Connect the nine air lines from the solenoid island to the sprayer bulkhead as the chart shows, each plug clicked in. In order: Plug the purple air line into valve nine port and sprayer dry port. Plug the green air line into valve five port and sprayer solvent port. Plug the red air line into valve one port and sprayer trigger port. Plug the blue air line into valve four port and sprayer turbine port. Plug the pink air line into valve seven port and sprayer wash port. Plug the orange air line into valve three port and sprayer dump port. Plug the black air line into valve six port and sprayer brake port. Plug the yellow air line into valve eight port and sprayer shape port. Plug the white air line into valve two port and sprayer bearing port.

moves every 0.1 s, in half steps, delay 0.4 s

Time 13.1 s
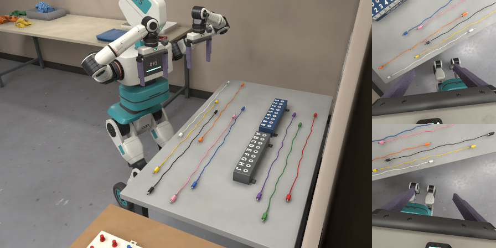C531 R460657620500600500427500432128e401625590 L515659674500600500427500432128e548623734

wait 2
R500502504503500501500
R500506513509498500500
R502510521512496498500e494506497
R502512530519496497500e491506496
R503510539524496499500e490510494
R503510548530496498500e491514491
R504508559535496498500e488518490
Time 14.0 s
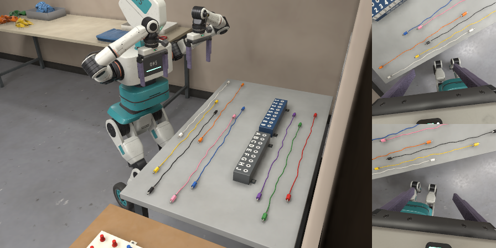C531 R460659623500600505428504431128e400626590 L515659674500600500427500432128e548623734

R505502565541498497500e485520490
R506494571546500496500e483522489
R507482578552502495500e481522490
R509468581556506495500e478524489
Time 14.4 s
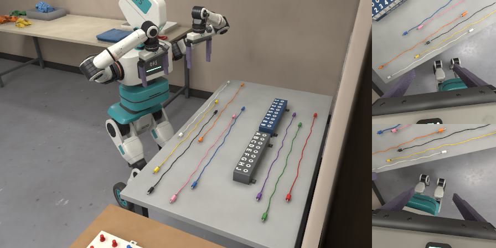C531 R461661636502595531430523432128e398628588 L515659674500600500427500432128e548623734

R514454578561510495500e477526490
R520438573563514496500e475526491
R526422563566518497500e475526491
R534408548567524499500e473526492
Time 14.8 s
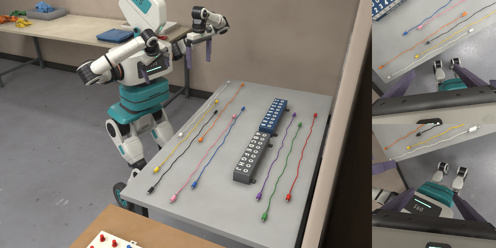C531 R463656653506575566430550450128e394633586 L515659674500600500427500432128e548623734

R543400530569530502500e472526494
R553396506571534506500e470526495
R562400481571538510500e470526495
R571410454569542516500e471524497
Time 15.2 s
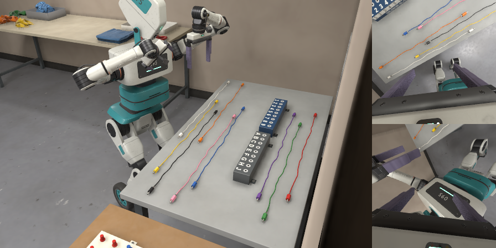C531 R470638666520534592426566492128e388638584 L515659674500600500427500432128e548623734

R578426430567546521500e470524498
R582452407567548528500e470522500
R585480390565550534500e473520500
R582512380560550541500e476518501
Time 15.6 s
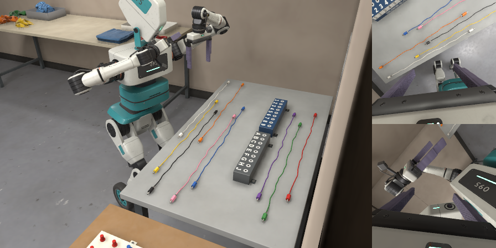C531 R484617660548489587426549547128e382643583 L515659674500600500427500432128e548623734

R575544380555548545500e479512502
R563568383551546550500
R552588392546544553500
R538598404542544555500e494498501
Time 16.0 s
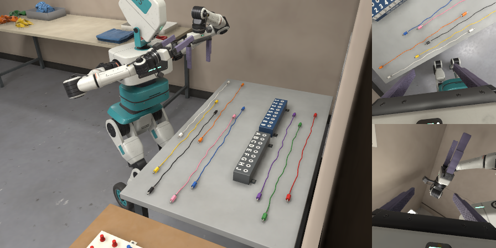C531 R500614639577473557441504581128e376647583 L515659674500600500427500432128e548623734

R523606414538542555500
R506606425534540552500
R492602432531542551500
R478596437526542550500
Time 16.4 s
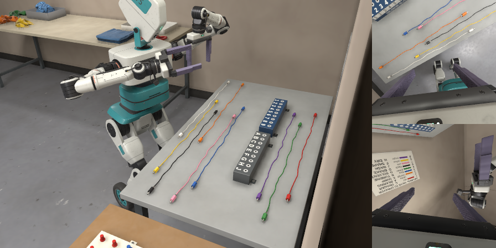C531 R512632614598494519480456587128e374648584 L515659674500600500427500432128e548623734

R463590443522542547500
R450582447520542546500
R439572453516542544500
R430564457512544541500
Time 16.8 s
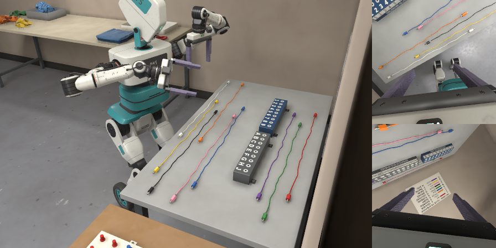C531 R510658597593536489533437570128e375644584 L515659674500600500427500432128e548623734

R421556462511542539500
R415546468509540538500
R414534473505540536500
R414524477502538533500e512470510
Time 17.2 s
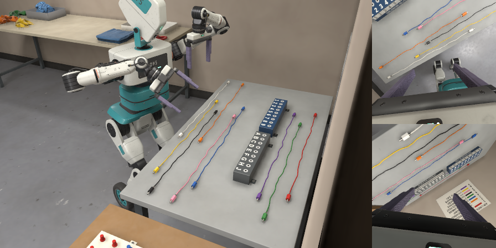C531 R495673587569565468572446545128e378639585 L515659674500600500427500432128e548623734

R413516480501536531500
R415508484500534530500
R421502487498530526500
R427496491497528524500
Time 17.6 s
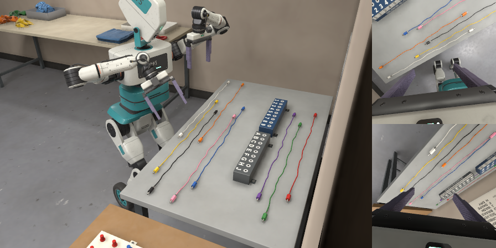C531 R476680581538581455592467518128e379634587 L515659674500600500427500432128e548623734

R434492494496526522500
R442490497494522519500
R449488497495518516500
R456488498497516515500
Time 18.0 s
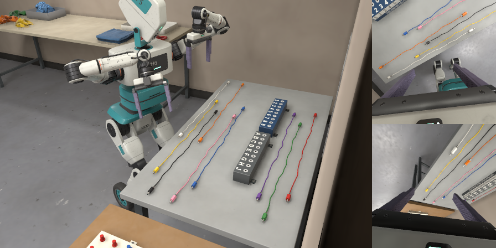C531 R458680579511585448599485496128e380630588 L515659674500600500427500432128e548623734

R465490498497514511500
R473492500497510508500
R482494500497506506500
R491496500
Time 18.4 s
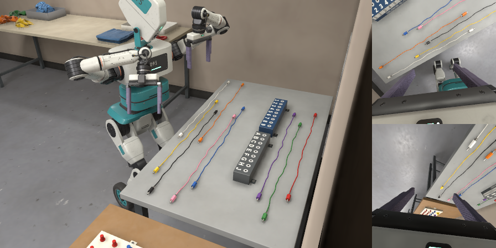C531 R448678579495583445599496484128e381627589 L515659674500600500427500432128e548623734

R497500499501502502500
hold
hold
hold
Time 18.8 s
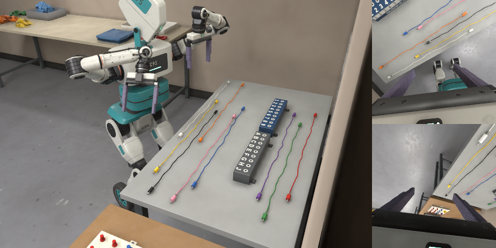C531 R444677579488582444598499479128e382626590 L515659674500600500427500432128e548623734

hold
L502502499500502500500
L504504500501506497500
L509506500500512496500
L513508500499520494500e499498507
L521512501501526493500e498496510
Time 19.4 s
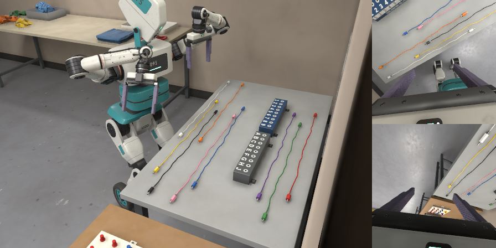C531 R444677578488582444598500478128e382626590 L515659674500600500426500432128e548623734

L525514500503532489500e501498506
L528516501505536488500e501500506
L530518502505542488500e500500509
L535518502506546486500e501502511
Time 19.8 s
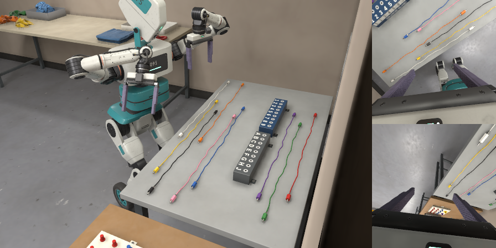C531 R444677578488582444598500479128e382626590 L519661674505600500417504444128e548623735

L539520505510550484500e501502511
L539520506512554485500e501500511
L541520505514558484500e501500511
L542518507517558484500e501502511
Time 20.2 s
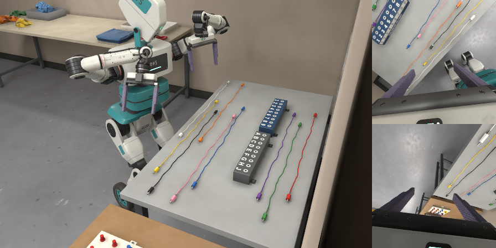C531 R444677578488582444598500479128e382626590 L524664674513599501406512469128e548624736

L541518510520558483500e501502511
L541516510523560483500e499500512
L541516510524560485500e499500512
L540514511527558486500e501502511
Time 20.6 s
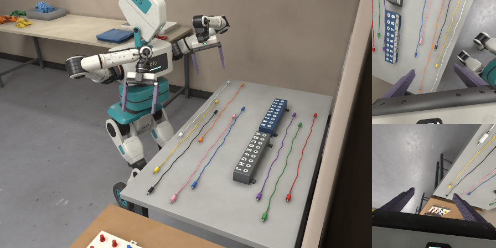C531 R444677578488582444598500479128e382626590 L534669675526597502404525512128e549624739

L537512510527556486500e500502509
L534512509528552488500e501502511
L531510511528548490500e500500509
L528508510527544491500e500502509
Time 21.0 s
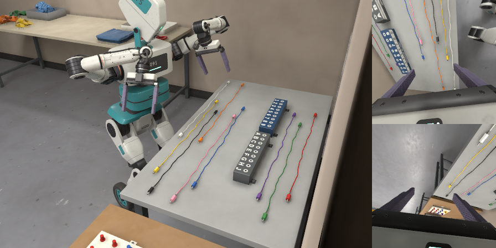C531 R444677578488582444598500478128e382626590 L543673678539592505424529558128e549624741

L525508509525540491500e500502509
L521506509523534492500e501502506
L517504507519528492500e501502506
L514504506515522494500e500500504
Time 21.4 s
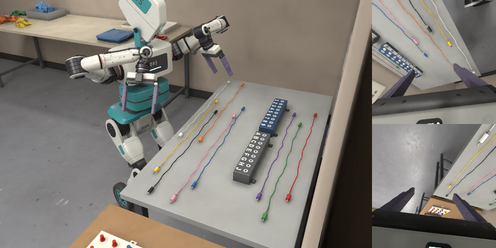C531 R444677578488582444598500478128e382626590 L551675680550586507459517590128e549625744

L511504503512516496500
L505502502508512498500
hold
L501500502
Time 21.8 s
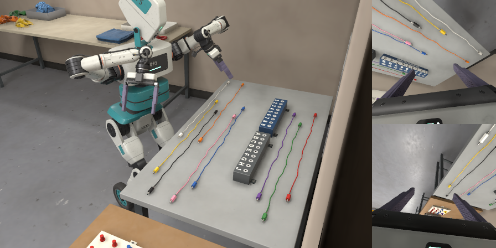C531 R444677578488582444598500478128e382626590 L555677682556583508481504598128e549625745

hold
hold
hold
B500500497
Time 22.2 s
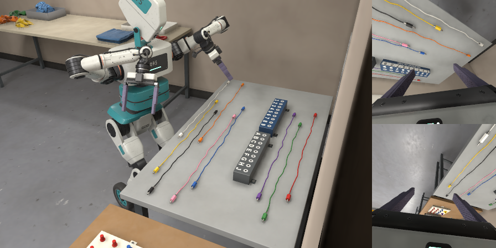C531 R444677578488582444598500479128e382626590 L556677682557582508487500599128e549626745

B500500485
B500500468
R497500499 L498498496 B500500453
R496500500 B500500442
L499500498 B500500436
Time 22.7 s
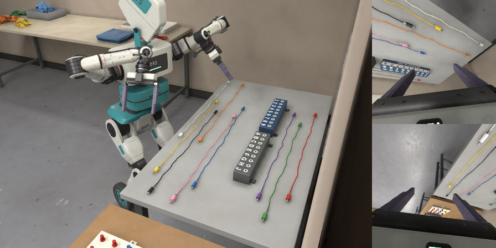C531 R442677578487582444597500477128e380626591 L556677680557582506488500599128e550626743

B500500436
B500500442
R500500500 B500500452
B500500465
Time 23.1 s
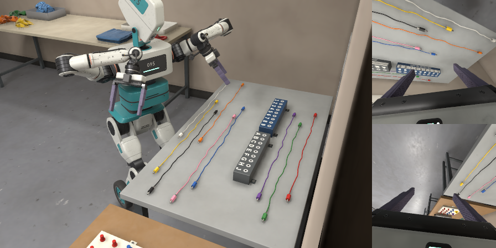C531 R422677578479582447593500463128e360626601 L550677662557582498503500600128e554625721

B500500482
R503500500 L501500501 B504500496
L503500503 B514500501
B528500501
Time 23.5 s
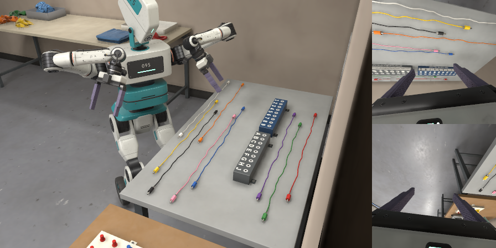C531 R400677581470582451585500448128e344626612 L540677642556582489519500598128e555625702

B541500500
R501502496 B551500500
B557500500
B559500500
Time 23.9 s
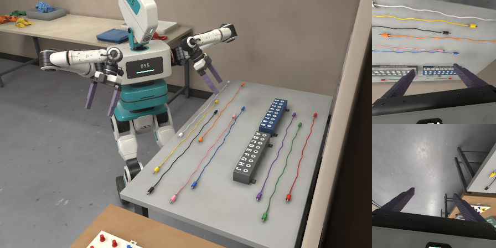C531 R401677576470582451584500446128e346626607 L542677635556582487521500598128e557626696

B558500500
B553500500
B545500500
B535500500
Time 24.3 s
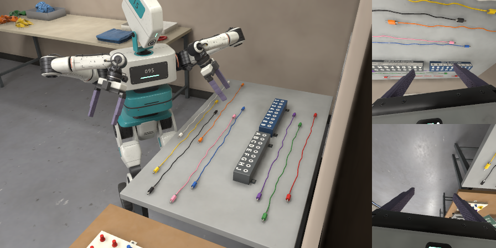C531 R409677556469582452584500446128e356626584 L550677615556582488521500598128e567626673

B522500500
B508500501
B500500506
B498500517
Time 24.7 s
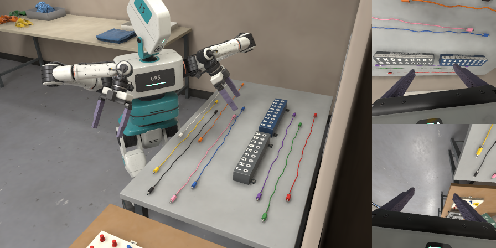C531 R418677533469582452584500446128e364626565 L560677592556582488521500598128e575626654

B500500529
R504500498 L503502500 B501500541
B501500551
B500500559
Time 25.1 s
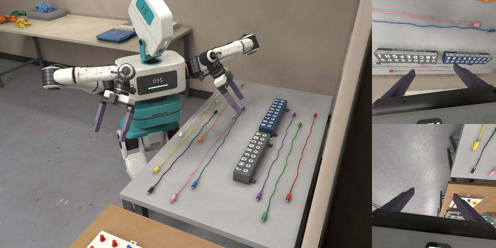C531 R421677531470582451585500448128e367626561 L561677592556582489520500598128e576625655

B500500566
R500500500500498500500 L501500502 B500500571
L501500502 B500500574
R503500501 B500500574
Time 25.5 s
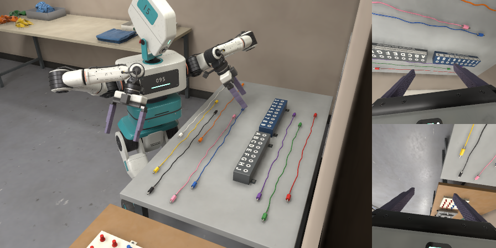C531 R442677528478582447592500462128e383626550 L571677612557582498504500600128e575626675

B500500573
R500500500 B500500570
B500500565
B500500558
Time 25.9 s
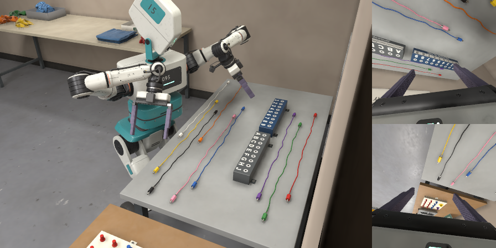C531 R468677530489582444598500482128e410626538 L578677637557582509484500599128e568626703

B500500550
R498500498 B500500540
L500500498 B500500529
B500500517
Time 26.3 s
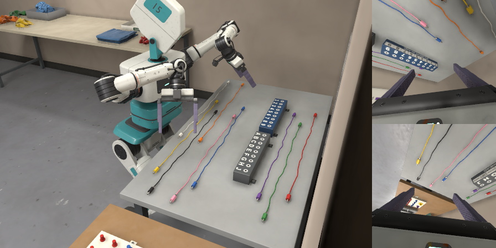C531 R498677538503582443600500505128e435626532 L579677667553582522461500592128e556626726

R498500498 L499500496
hold
hold
hold
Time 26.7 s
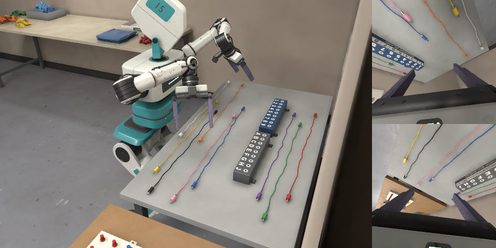C531 R508677543508582443599500514128e447626531 L578677679551582527453500588128e549626736

hold
B506500500
B520500501
B535500502
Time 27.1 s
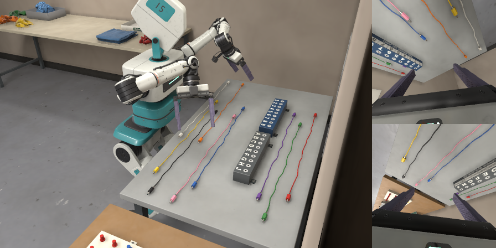C531 R508677543508582444599500515128e446626531 L578677679551582527453500588128e550626736

B544500503
B544500503
B535500502
B520500501
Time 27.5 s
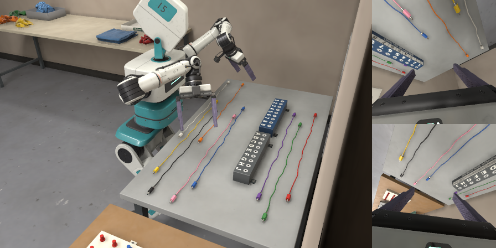C531 R518677538509582444599500515128e454626528 L587677675551582527453500588128e557626732

hold
hold
hold
hold
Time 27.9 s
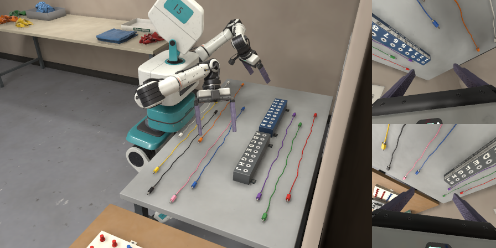C531 R531677532508582444599500516128e469626521 L599677669550582528452500588128e570626726

hold
hold
E498499
E482490
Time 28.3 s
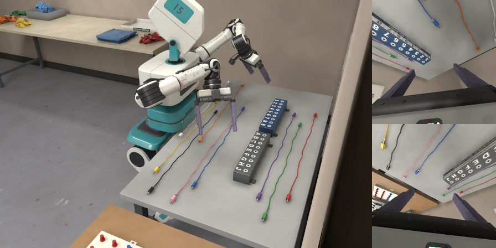C531 R530677533509582444599500516128e468626521 L598677670550582527452500588128e570626726

E456475
E433462
E428459
E446469
hold
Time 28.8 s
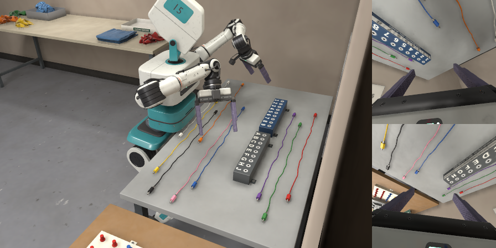C531 R530677533509582444599500516128e468626521 L598677670550582527452500588128e570626726

hold
hold
hold
hold
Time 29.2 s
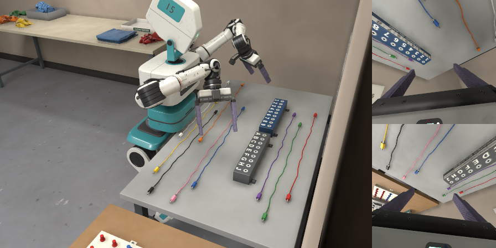C531 R530677533509582444599500516128e468626521 L598677670550582527452500588128e570626726

hold
R510520488498506501489e505490506 L513520494502494499489e500488487
R523540475496512500477e516480514 L530540488503488496477e500476469
R538550459493516499500e528478520 L548550479505484496500e504472449
R550552447491518500460e544494516 L560552473504482494460e515488435
R560548437491518500470e554512511 L573548466505482493460e526508425
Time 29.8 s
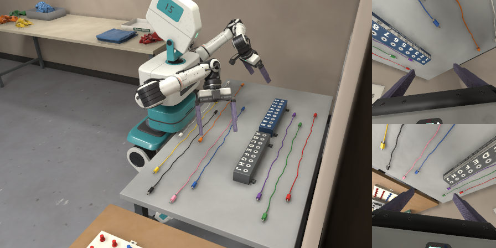C531 R531678532507582443599500514128e469625521 L599679669550582529450500587128e570625725

R567544432493518499473e559522511 L580542463505482493460e528520421
R568538429493518499500e562526512 L583538461504482494500e527526420
R568536429491516500477e566530517 L583536461504482494477e524532417
R570538430491516500500e569534522 L583538461504484494500e520540414
